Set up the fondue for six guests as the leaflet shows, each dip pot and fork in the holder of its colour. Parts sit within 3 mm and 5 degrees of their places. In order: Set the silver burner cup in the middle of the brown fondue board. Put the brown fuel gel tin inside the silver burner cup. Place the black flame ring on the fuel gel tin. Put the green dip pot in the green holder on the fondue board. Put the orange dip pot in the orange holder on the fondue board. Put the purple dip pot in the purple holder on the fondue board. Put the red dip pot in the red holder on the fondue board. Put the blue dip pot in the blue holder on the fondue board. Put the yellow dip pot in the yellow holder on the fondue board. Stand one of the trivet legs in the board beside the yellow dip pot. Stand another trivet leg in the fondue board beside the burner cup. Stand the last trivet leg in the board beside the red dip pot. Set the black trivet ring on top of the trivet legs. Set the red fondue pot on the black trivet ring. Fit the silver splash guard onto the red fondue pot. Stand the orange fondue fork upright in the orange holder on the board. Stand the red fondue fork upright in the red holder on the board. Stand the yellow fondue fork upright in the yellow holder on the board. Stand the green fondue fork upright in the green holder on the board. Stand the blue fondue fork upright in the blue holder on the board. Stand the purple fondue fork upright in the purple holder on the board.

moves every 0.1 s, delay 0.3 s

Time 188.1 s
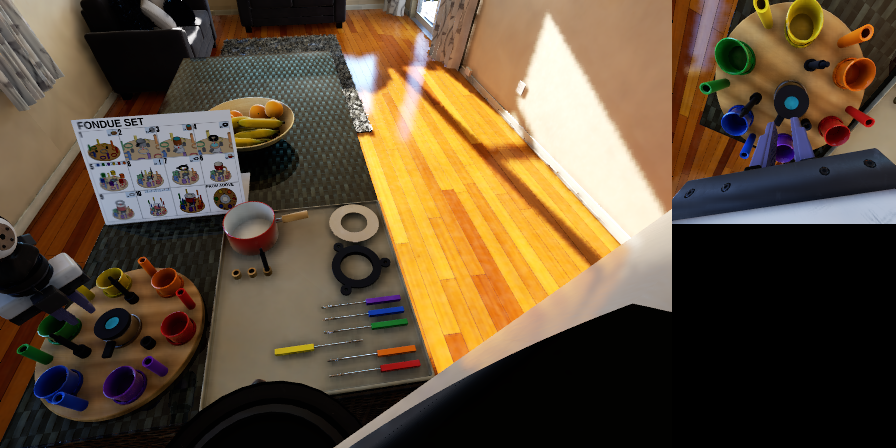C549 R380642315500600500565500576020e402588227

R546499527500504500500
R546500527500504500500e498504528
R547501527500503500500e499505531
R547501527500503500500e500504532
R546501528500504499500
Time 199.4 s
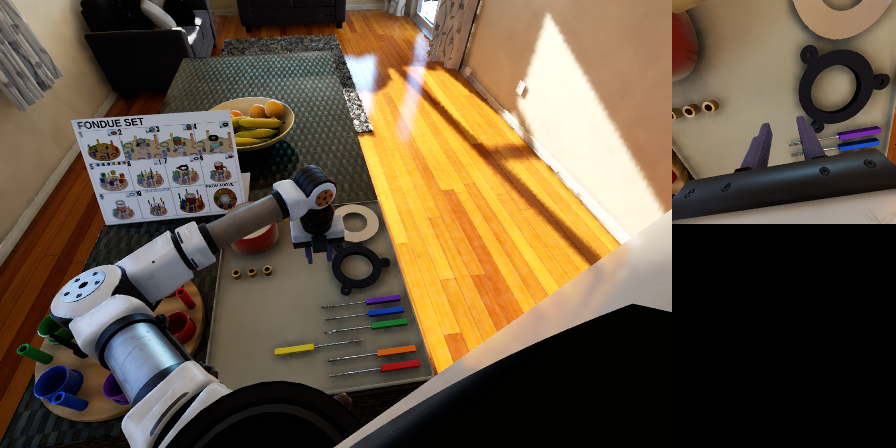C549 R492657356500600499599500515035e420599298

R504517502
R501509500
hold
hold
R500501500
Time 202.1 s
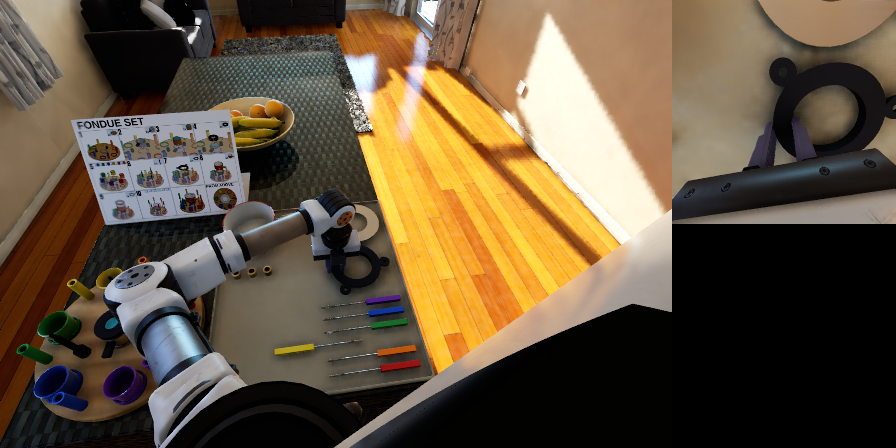C549 R499673359499600500599501513023e428607304

R453476487500505499500
R450479486500505500500
R449480486500505500500
R449482486500506500500
R449483485500506500500
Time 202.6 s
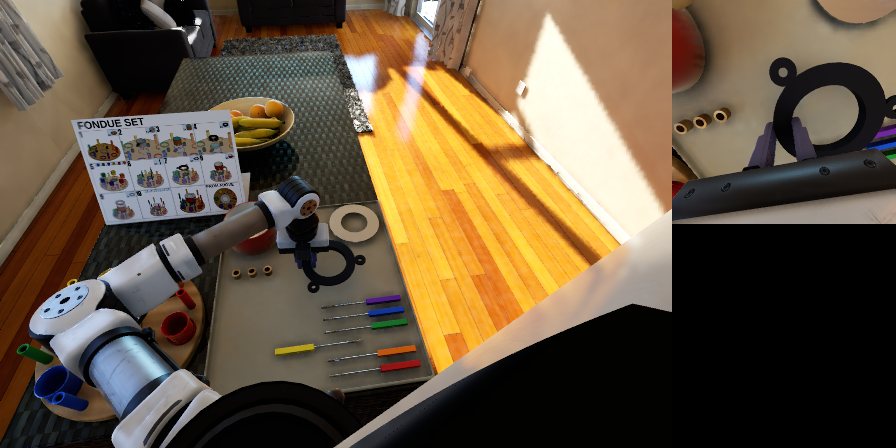C549 R479661354499600500600501505023e416600292

R449484485500505499500
R449484486500505499500e488490462
R448485486499506500500e490491463
R448486485500506500500
R448487486500505500500
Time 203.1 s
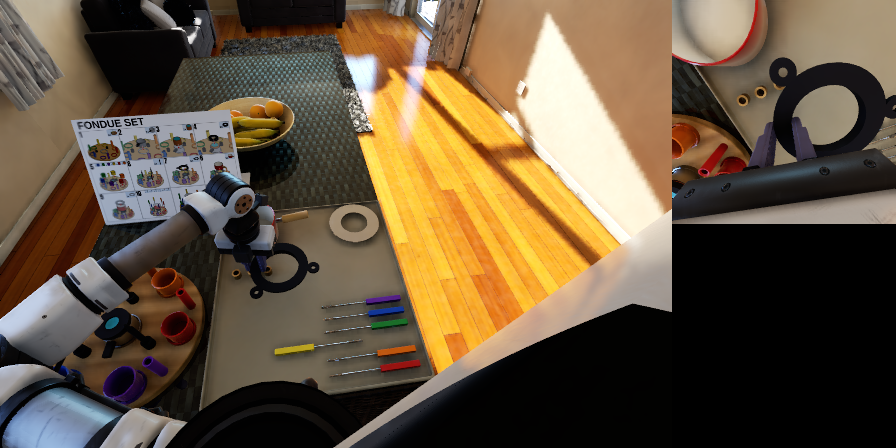C549 R450652346500600500600500494023e404591271

R447487486500505500500
R447488485500506500500
R447489485500506500500
R448490485500506500500
R448491485500506499500e500496483
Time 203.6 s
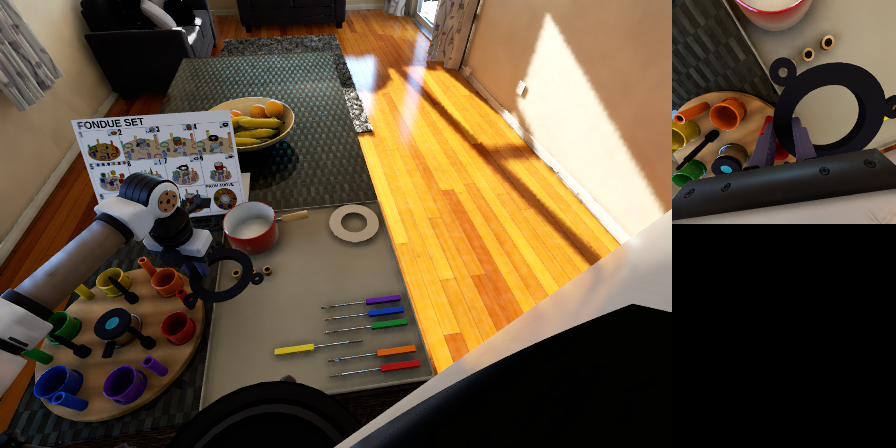C549 R422645338500600500599500483023e401586252

R447492485500506500500e501498486
R446493485500505500500e501498488
R447495486500506500500
R448499485500506500500
R454502488500505500500
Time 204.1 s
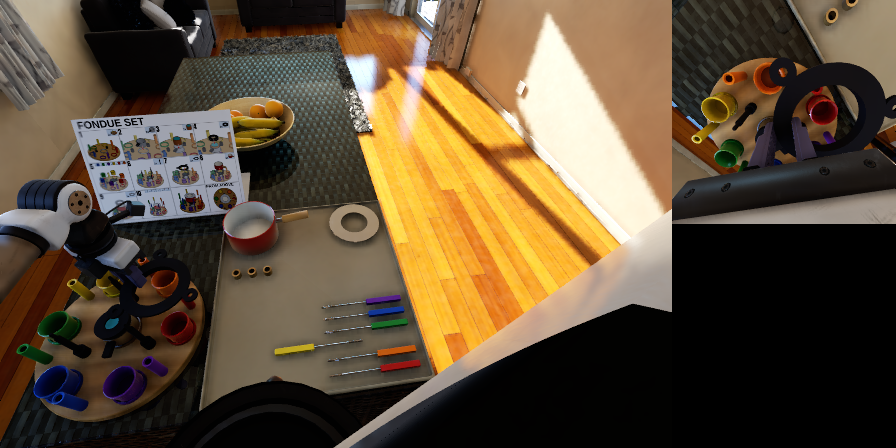C549 R393641330500600500596500471023e400584240

R463506490500504500500
R476510494
R487511497500501500500
R496507499
hold
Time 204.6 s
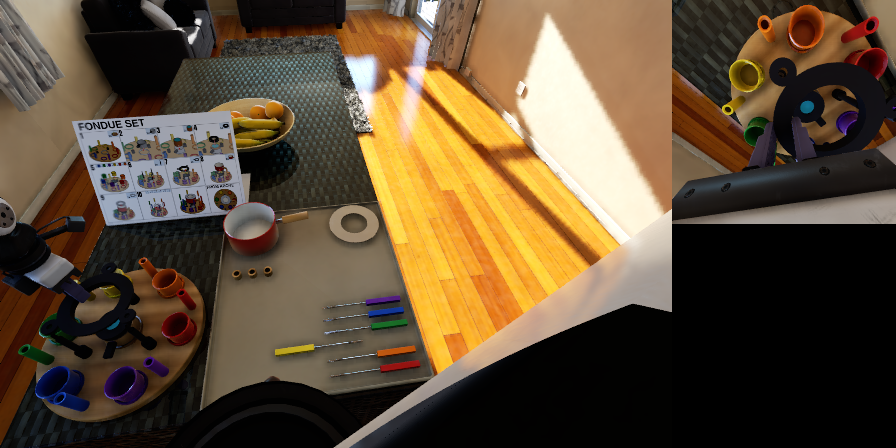C549 R368643323500600501593500463023e400583238

R501499500499500499500
hold
hold
R501500499499501499500
R501502499
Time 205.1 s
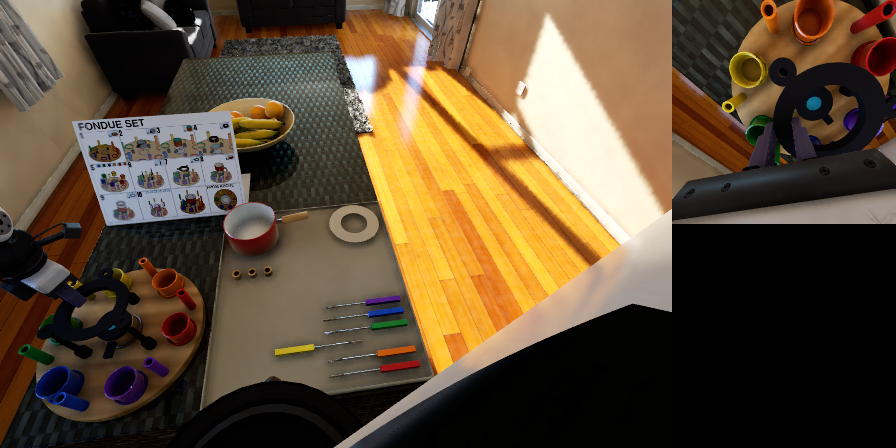C549 R366645323500600500593500462023e400584239

R500504500499501499500
R500506500
R501508500
R501510500
R500510500
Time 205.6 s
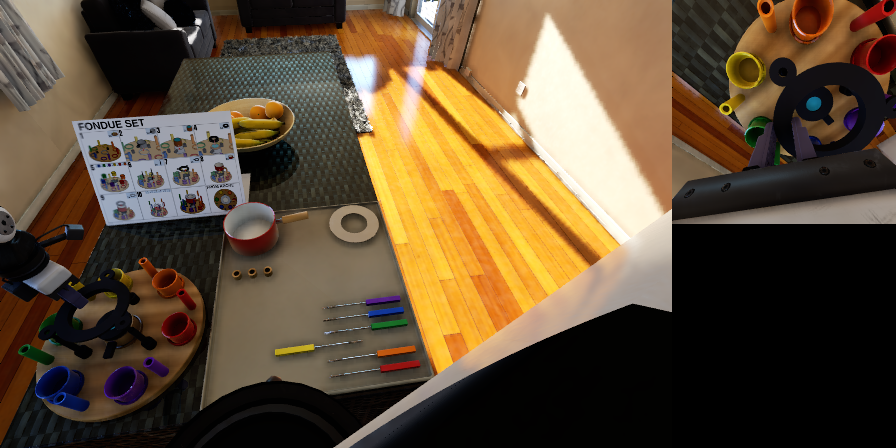C549 R366647323501600499592499461023e400585240

R500510499
R500507499
R500504500
hold
hold
